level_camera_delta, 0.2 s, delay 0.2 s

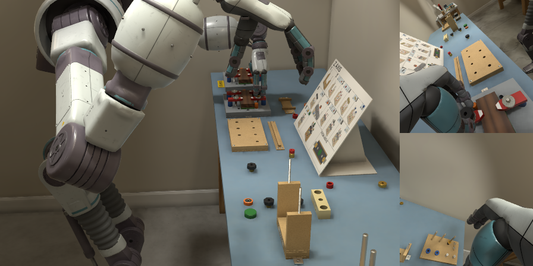R 120 344 1015, 1 100 1, 97 -1 -24, 119, tips 21 -14 152, 30 130 154, 6 130 155. L 212 806 2127, -1 100 3, -13 -3 99, 21, tips 21 -36 153, 33 -76 155, 8 -78 154. Base. Camera 1696, -1 42 91, 100 3 0

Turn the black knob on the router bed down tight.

R500500500t500500500i500500500m500500500 L496499500502500501501t500501500i500499500m500499500 B500500500
